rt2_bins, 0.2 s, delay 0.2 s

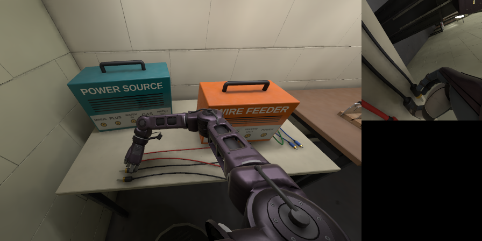R 448 26 849, 15 41 -90, -90 44 5, 29, tips 13 19 105, 20 60 105, 5 60 105, -8 33 55, -18 33 50. Base. Head -28 43. Camera 125 -40 1364, 65 -34 -68, -46 -89 0

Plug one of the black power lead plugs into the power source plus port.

0 128 130 122 128 128 128 164 128 128 128 128 128 128 128 128 128 128 128 128 128 128 128 128 128 128 128 128
